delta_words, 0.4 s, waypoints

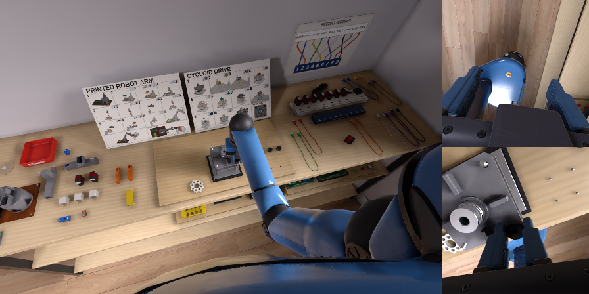R 66 772 445, 0 100 0, 100 0 3, 23. L -548 746 -140, -1 100 0, -18 0 98, 94. Base. Head -15 57. Camera 1758, 0 84 55, 100 0 0

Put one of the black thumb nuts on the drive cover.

R down 1 cw 31 close 23 L away 1 B500500500
